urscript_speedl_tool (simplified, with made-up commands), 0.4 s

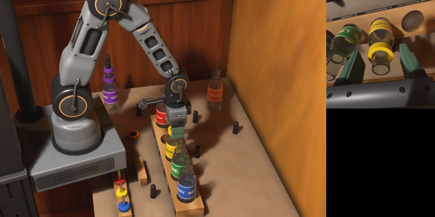R 37 1000 1144, 0 100 0, -19 0 98, 64. Base. Camera 1178, 0 63 78, 100 0 0

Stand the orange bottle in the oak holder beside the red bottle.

speedl(in_tool([-0.052, 0.037, -0.146, 0.00, 0.00, 0.10]), a=5)
rq_move(82)
set_base([0.000, 0.000, 0.000])
